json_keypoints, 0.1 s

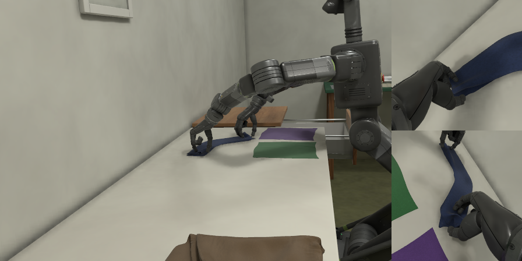R 490 -1 803, -1 0 -100, 76 65 -1, 41, tips 15 19 124, 24 74 125, 6 74 125, -10 40 66, -22 40 59. L 597 293 803, 0 -1 -100, -100 -7 0, 22, tips 16 -21 124, 15 -73 125, 6 -43 74, -10 -40 66, -21 -39 59. Base. Camera -72 1718 1227, 43 -88 -21, -90 -42 -7
{"right": {"points": [490.9, -0.6, 922.6, 466.9, -20.6, 802.8, 513.1, 18.7, 802.3], "thumb": [15.1, 18.7, 124.2], "index": [23.9, 74.4, 125.5], "middle": [6.1, 74.5, 125.3], "ring": [-10.1, 40.4, 66.0], "little": [-21.8, 39.7, 58.5]}, "left": {"points": [596.3, 294.0, 922.9, 576.0, 291.7, 802.8, 617.8, 294.8, 803.0], "thumb": [15.5, -21.1, 124.2], "index": [15.4, -73.0, 125.1], "middle": [6.4, -43.2, 73.8], "ring": [-9.9, -40.1, 66.1], "little": [-21.3, -39.0, 59.4]}, "base": [0.0, 0.0, 0.000]}

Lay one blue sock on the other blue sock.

{"right": {"points": [489.3, -1.7, 922.5, 465.4, -21.7, 802.7, 511.3, 17.4, 802.2], "thumb": [15.1, 18.9, 124.2], "index": [23.9, 74.7, 124.7], "middle": [6.0, 75.0, 125.2], "ring": [-10.1, 39.9, 65.9], "little": [-21.5, 39.8, 58.5]}, "left": {"points": [593.3, 294.4, 922.5, 572.9, 292.1, 802.4, 614.4, 295.3, 802.5], "thumb": [15.4, -21.4, 124.2], "index": [15.3, -72.4, 125.0], "middle": [6.4, -43.2, 74.1], "ring": [-10.0, -40.7, 65.8], "little": [-20.6, -39.1, 59.3]}}
